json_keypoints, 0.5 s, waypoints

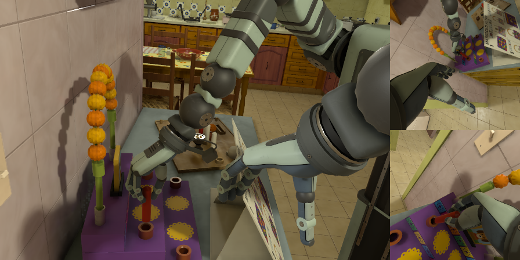R 590 -104 197, 1 -1 -100, 100 -5 1, 11, tips 13 27 105, 18 50 105, 4 52 105, -10 45 102. L 546 205 377, 0 -1 -100, -28 96 -1, 81, tips 13 10 103, 18 -89 104, 3 -89 105, -11 -90 102. Base. Camera 770 446 614, -41 -81 -41, -91 41 8
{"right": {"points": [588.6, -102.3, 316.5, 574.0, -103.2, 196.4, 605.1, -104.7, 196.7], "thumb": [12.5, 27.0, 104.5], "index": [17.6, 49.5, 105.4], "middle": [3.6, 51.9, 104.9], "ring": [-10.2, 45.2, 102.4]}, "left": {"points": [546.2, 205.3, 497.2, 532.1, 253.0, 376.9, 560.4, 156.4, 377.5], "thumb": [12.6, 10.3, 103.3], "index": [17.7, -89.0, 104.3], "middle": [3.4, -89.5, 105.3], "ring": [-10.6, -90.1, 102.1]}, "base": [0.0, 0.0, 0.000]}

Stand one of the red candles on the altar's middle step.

{"right": {"points": [589.7, -102.5, 292.9, 580.7, -103.6, 172.8, 600.7, -104.3, 173.0], "thumb": [12.6, 35.5, 101.5], "index": [18.0, 45.5, 104.2], "middle": [3.8, 47.4, 103.3], "ring": [-10.3, 45.6, 102.4]}, "left": {"points": [546.5, 204.8, 497.1, 532.3, 252.5, 376.9, 560.6, 156.0, 377.3]}, "base": [-0.3, 0.3, 0.000]}
